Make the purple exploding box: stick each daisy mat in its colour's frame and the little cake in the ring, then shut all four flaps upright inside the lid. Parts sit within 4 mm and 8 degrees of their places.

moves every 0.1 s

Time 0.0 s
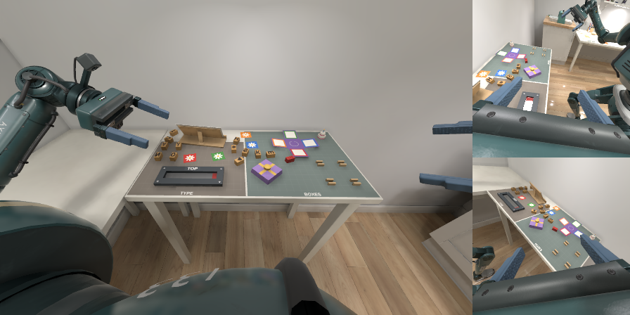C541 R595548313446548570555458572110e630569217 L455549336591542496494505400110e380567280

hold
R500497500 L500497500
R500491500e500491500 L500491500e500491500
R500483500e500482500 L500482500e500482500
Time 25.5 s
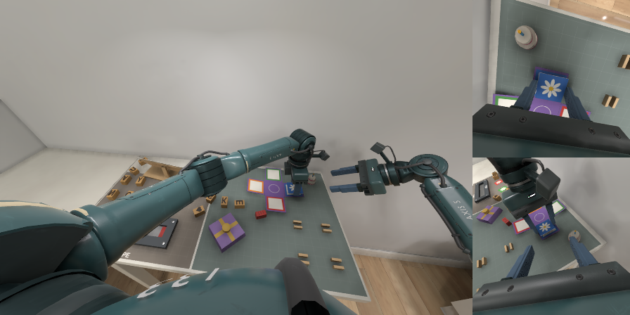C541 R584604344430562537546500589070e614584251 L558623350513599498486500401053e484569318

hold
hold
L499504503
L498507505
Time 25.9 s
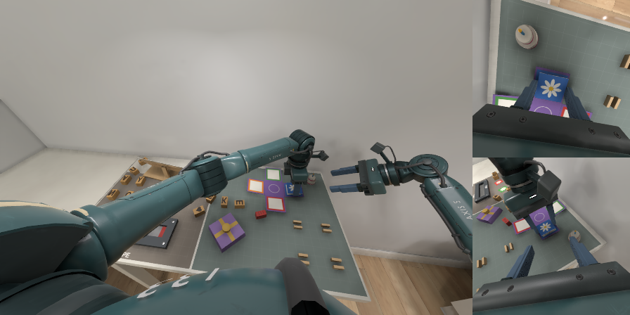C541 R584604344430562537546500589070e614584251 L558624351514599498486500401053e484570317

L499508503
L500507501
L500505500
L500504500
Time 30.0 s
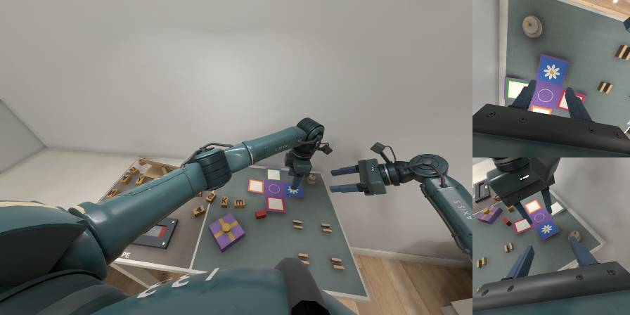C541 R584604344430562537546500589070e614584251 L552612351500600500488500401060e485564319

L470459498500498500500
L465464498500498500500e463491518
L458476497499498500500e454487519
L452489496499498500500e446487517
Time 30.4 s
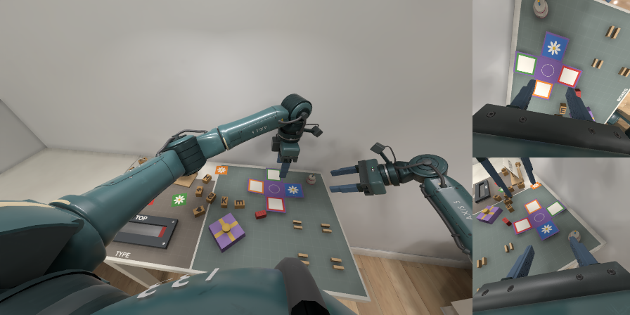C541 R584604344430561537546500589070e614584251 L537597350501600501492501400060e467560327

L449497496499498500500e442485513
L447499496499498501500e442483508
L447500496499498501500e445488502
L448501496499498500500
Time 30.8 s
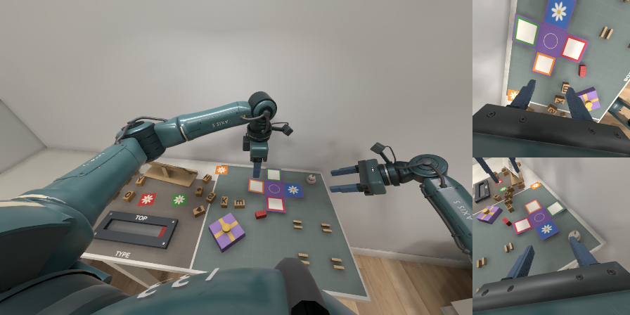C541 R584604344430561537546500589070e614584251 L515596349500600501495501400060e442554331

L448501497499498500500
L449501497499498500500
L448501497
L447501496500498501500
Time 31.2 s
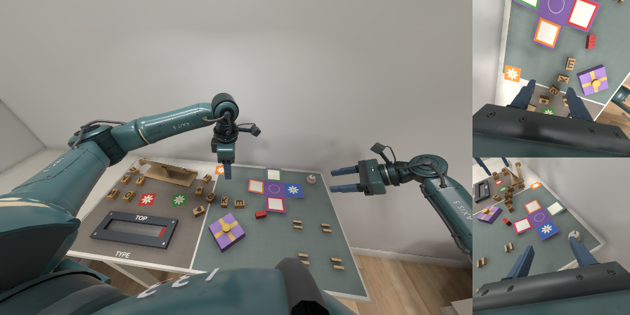C541 R584604344430561537546500589070e614584251 L492597347501600500497500400060e420555326

L448500496500498501500
L448500497499498500500
L449500497499498500500
L448500497500498501500
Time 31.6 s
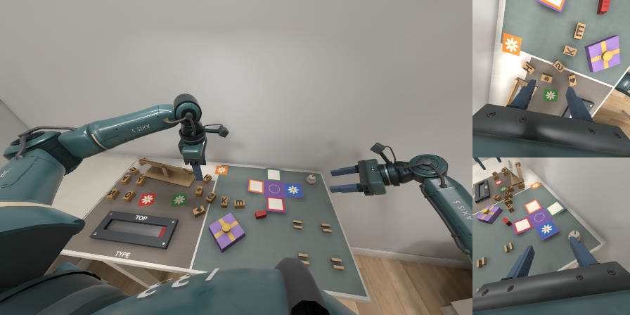C541 R584604344430561537546500589070e614584251 L472597346501600500500500400060e401553315

L448500497500498501500
L449500497500498500500
L449500496500498500500
L449502497
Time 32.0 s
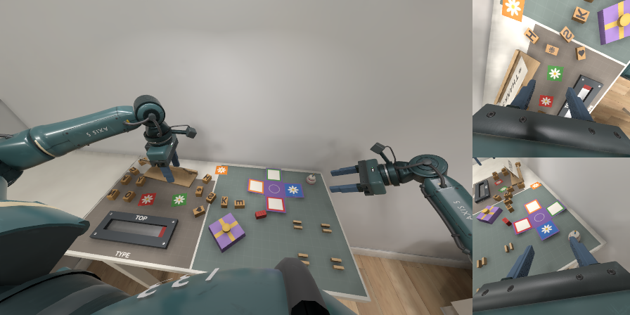C541 R584604344430561537546500589070e614584251 L446597344501600500504500400060e385548300

L450508497500498501500
L453517498
L461529498500498500500
L468537498500498500500
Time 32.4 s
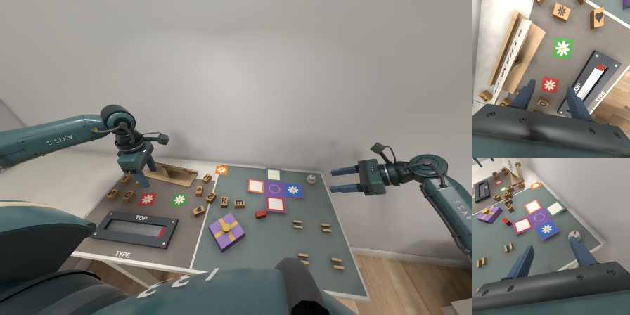C541 R584604344430561537546500589070e614584251 L426604343501600500506500400060e377543286

L473541498500498501500
L478539499500498501500
L485536500500498500500
L492530500
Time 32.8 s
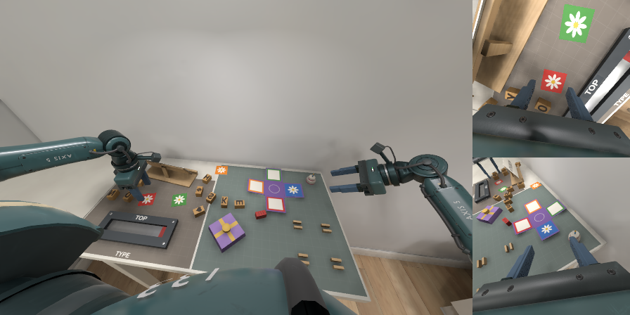C541 R584604344430562537546500589070e614584251 L417621343500600500509500400060e376543283

L498517500
hold
hold
hold
hold
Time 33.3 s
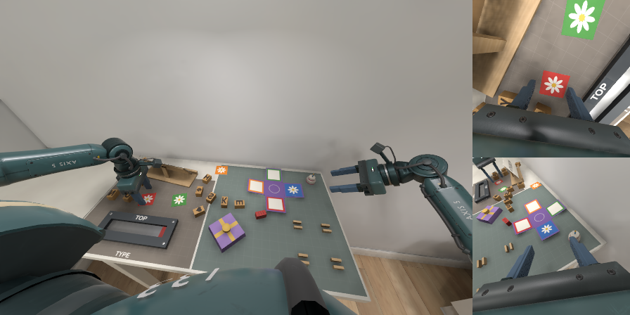C541 R584604344430562537546500589070e614584251 L416626342500600500509500400060e376544284

L501506497
L502511495499500500500
L501513496
L500512499
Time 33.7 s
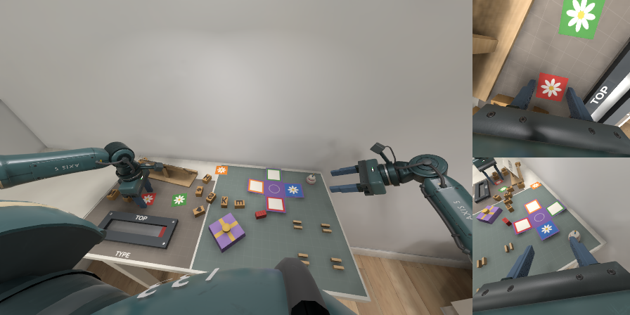C541 R584604344430562537546500589070e614584251 L416629341500600499509499400060e377545285

L500508500
hold
hold
L500506500
L500505500500499499497
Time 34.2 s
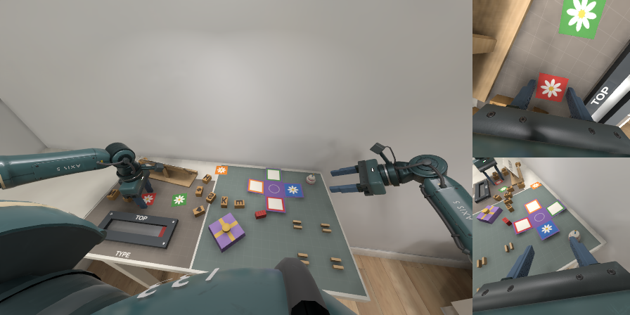C541 R584604344430561537546500589070e614584251 L416629341500600499509499400061e377545285

L500504500500499499496
hold
L500504499500500500500
hold
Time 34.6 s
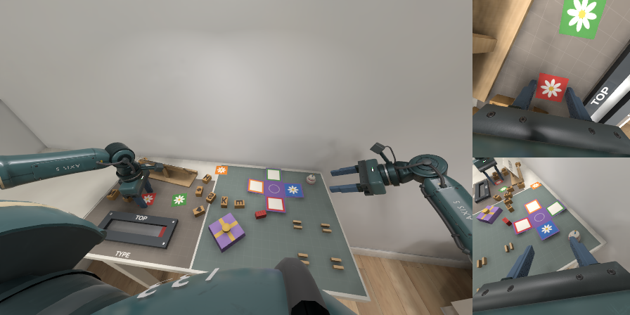C541 R584604344430561537546500589070e614584251 L416629341500600499510499400057e377545285

L500504500500500500497
L500504500500500500496
hold
L500504500500500499497
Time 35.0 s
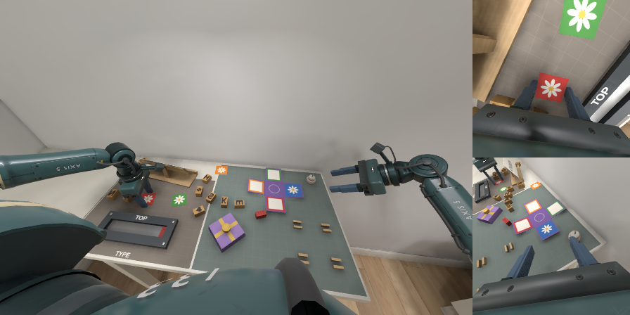C541 R584604344430561537546500589070e614584251 L416629341500600499510499400054e377545285

hold
hold
L500502499
L500500499
L499498499
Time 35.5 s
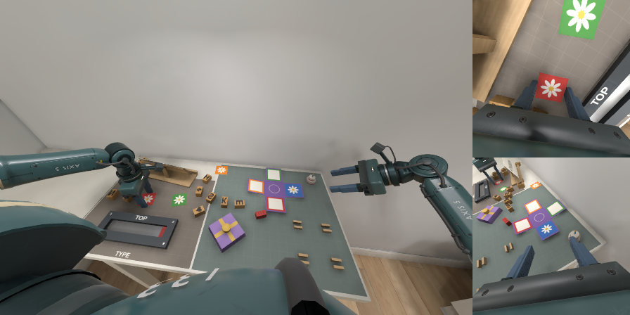C541 R584604344430562537546500589070e614584251 L417629341500600499510499400053e377545285

L500496500
L500492500
L500490500
hold
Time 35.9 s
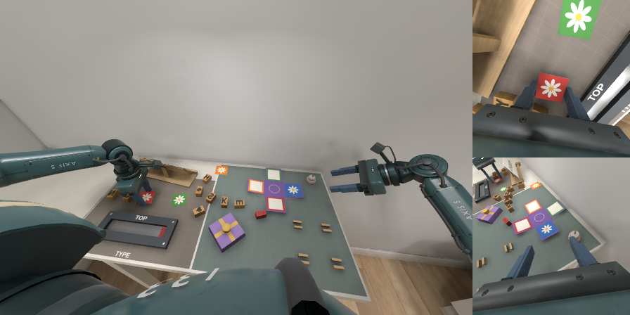C541 R584604344430562537546500589070e614584251 L416626341501600499510499400053e376544284

L500498500
L500500500
hold
L503499500
L514492500499501500500
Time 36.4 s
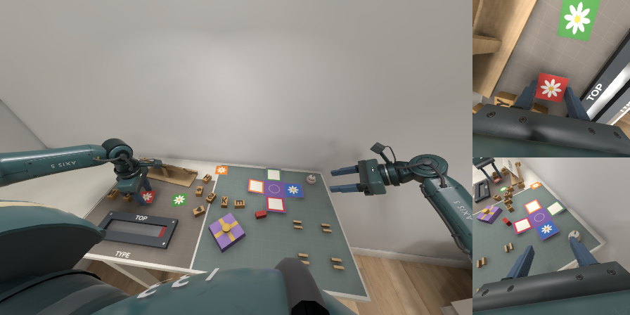C541 R584604344430562537546500589070e614584251 L418625341500600499510499400053e376544284

L528485499499502500500
L540487498499502500500
L547491498499503500500
L550496498498503500500
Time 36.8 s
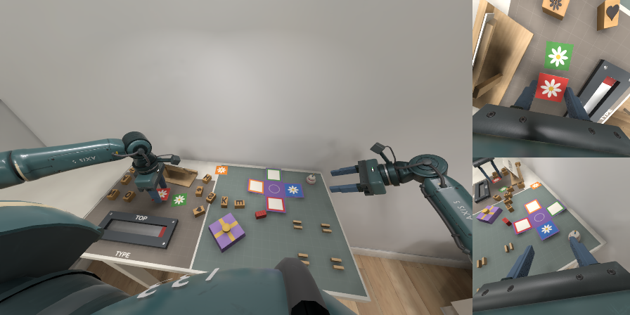C541 R584604344430562537546500589070e614584251 L436620340500600497506497400053e380548291

L550499498498502500500e521516531
L551500498499502500500e525516532
L551500498499503500500
L551500498498503500500
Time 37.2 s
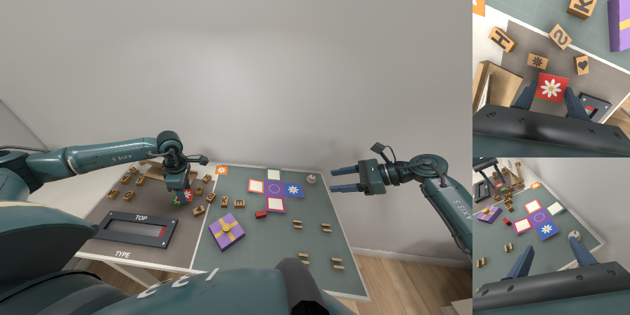C541 R584604344430562537546500589070e614584251 L458620339500600495502495400053e391556304

L550500499498502500500
L550500498499502499500
L550500497499503499500
L551500498499503500500
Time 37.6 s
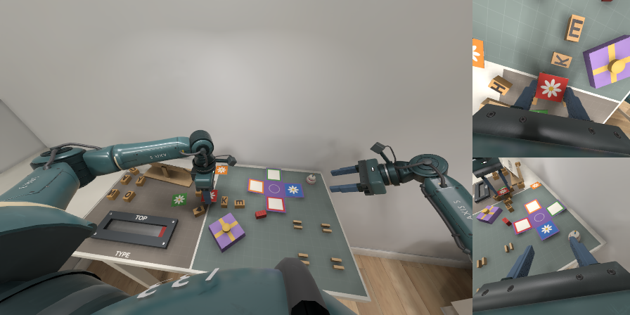C541 R584604344430562537546500589070e614584251 L480620339500600493498493400053e407563316

L551500498498503500500
L550500498498503500500
L550499498499502499500
L550499498499502499500
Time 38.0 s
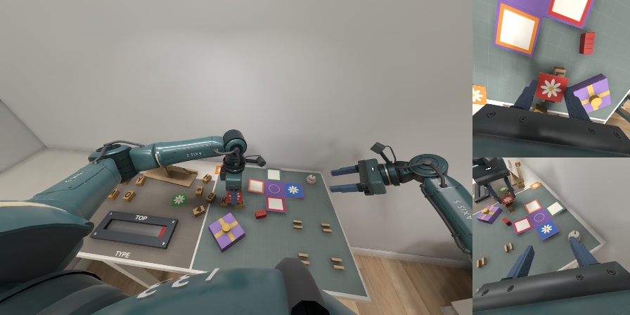C541 R584604344430562537546500589070e614584251 L502619338499600490494490401053e427567325

L550500498499503500500
L551500498499503500500
L550500498499503499500
L548500498499502499500
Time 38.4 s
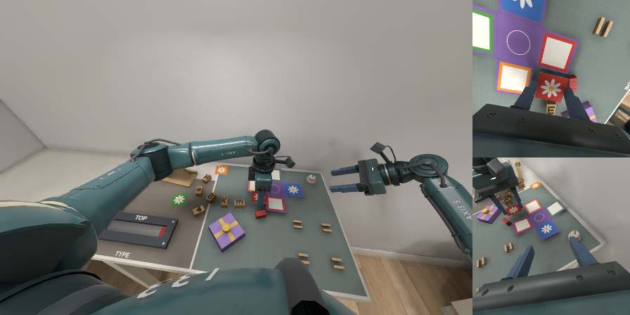C541 R584604344430562537546500589070e614584251 L524619337499599488490488401053e449567328

L543501498499502500500
L533507499499502500500
L521513499499502499500
L510510500
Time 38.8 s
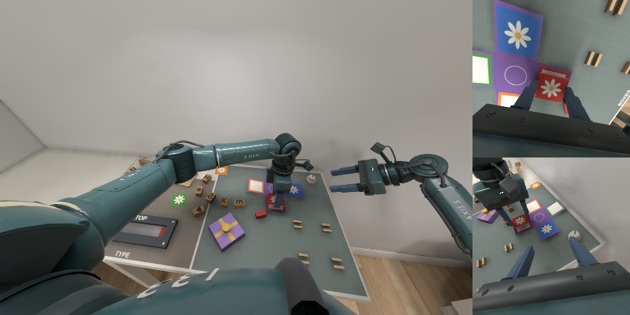C541 R584604344430562537546500589070e614584251 L537623336498599486487486402053e464567326

hold
hold
hold
L500505499
L500509498500501500500
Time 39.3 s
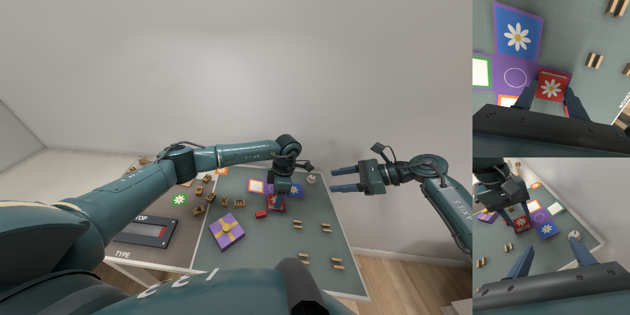C541 R584604344430562537546500589070e614584251 L537623336499599487487487402053e465568325

L500510498
L499508499
L499505499
L500503499
